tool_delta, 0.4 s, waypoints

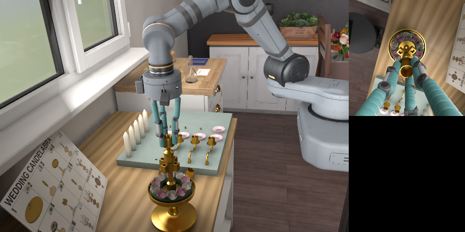R -50 451 794, 0 100 -1, -68 -1 -73, 27. Camera 746, -3 43 90, 100 7 0

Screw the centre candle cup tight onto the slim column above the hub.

R500500500500500611496
